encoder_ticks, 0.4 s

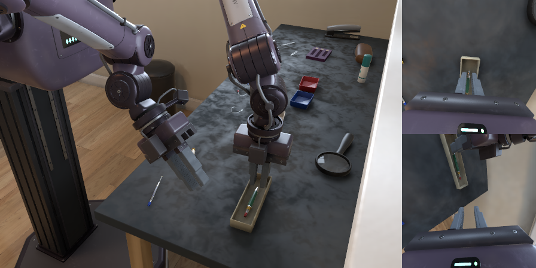R joints 119 21 -129 130 -70 -38 -66, 480 -136 117, 71 -11 -70, 69 -9 72, 23. L joints 102 -1 -125 67 -61 24 73, 558 8 37, 0 0 -100, 100 6 0, 12. Torso joints 639. Camera 711 -591 569, -36 74 -56, 90 44 1
3399,2290,581,3523,1246,1610,1301,23,3210,2041,624,2805,1350,2323,2877,12,639

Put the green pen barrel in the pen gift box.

3399,2290,581,3523,1246,1610,1301,23,3284,2070,667,2854,1291,2355,2875,40,639
